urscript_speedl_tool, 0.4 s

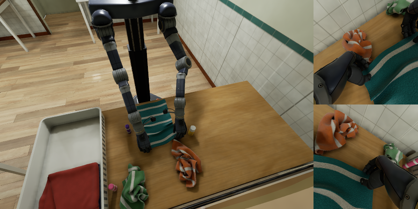R -60 912 333, 17 99 4, 26 0 -97, 20, tips 15 29 125, 21 64 125, 4 64 125, -12 65 122, -28 66 109. L 119 912 417, -17 98 -4, -26 0 97, 20, tips 15 -30 124, 21 -64 125, 4 -64 126, -12 -65 121, -27 -66 109. Base. Camera 1733, -1 80 59, 100 1 0

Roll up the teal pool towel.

speedl(in_tool([0.000, -0.004, -0.002, -0.01, 0.00, 0.00]), a=5) # right
rq_move(204) # right
set_thumb([0.000, 0.000, 0.000]) # right
set_index([0.000, 0.000, 0.000]) # right
set_middle([0.000, 0.000, 0.000]) # right
set_ring([0.000, 0.000, 0.000]) # right
set_little([0.000, 0.000, 0.000]) # right
speedl(in_tool([0.000, 0.000, 0.000, 0.00, 0.00, 0.00]), a=5) # left
rq_move(203) # left
set_thumb([0.000, 0.000, 0.000]) # left
set_index([0.000, 0.000, 0.000]) # left
set_middle([0.000, 0.000, 0.000]) # left
set_ring([0.000, 0.000, 0.000]) # left
set_little([0.000, 0.000, 0.000]) # left
set_base([0.000, 0.000, 0.000])
